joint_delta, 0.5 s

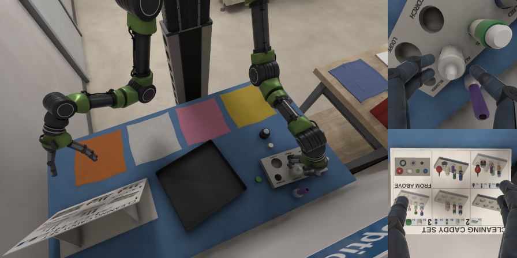R joints 64 12 117 9 -76 -145, 389 -656 1057, 55 0 -83, -8 100 -5, 126, tips 0 -75 146, 12 74 147, -12 74 147. L joints -4 32 66 -23 -65 -142, 717 210 904, 1 -1 -100, 86 50 0, 50, tips 0 34 146, 12 -33 147, -12 -33 147. Torso joints 675. Base. Camera 765 -294 1738, -44 15 -88, 37 93 -3

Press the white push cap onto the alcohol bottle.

L485467630463372545490t500495499i500504499m500504500 B500500500
